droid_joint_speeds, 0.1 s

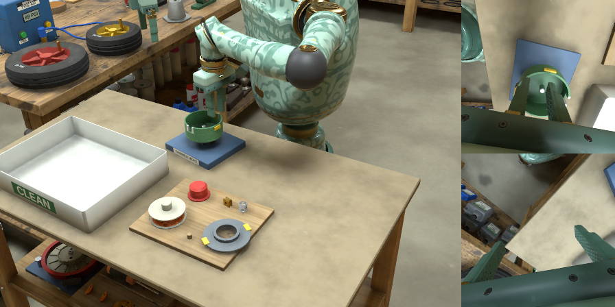R joints 125 36 -98 105 -105 112 -148, 452 -143 240, 0 0 -100, 0 100 0, 110. L joints 105 56 -92 130 129 -109 43, 383 215 128, 1 -1 -100, 91 41 1, 27. Torso joints 296. Base. Camera 825 1411 826, -31 -78 -55, -92 40 -4

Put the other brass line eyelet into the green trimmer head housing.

[0.00, 0.00, 0.00, 0.00, 0.00, 0.00, 0.00, 0.00, -0.19, 0.55, 0.10, -0.34, -0.06, -0.09, -0.89, 0.76, 0.000, 0.000, 0.000, 0.00]
